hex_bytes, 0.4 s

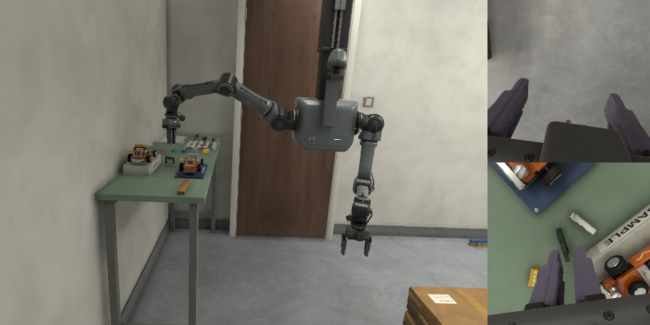R -377 344 1739, 1 100 -7, -47 -6 -88, 17. L 543 742 1344, 0 100 0, -100 0 4, 94. Base. Camera 1325, 1 25 97, 100 -5 0

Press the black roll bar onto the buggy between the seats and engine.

72678696D89C79F6CCD1D800800800800800800000800800800
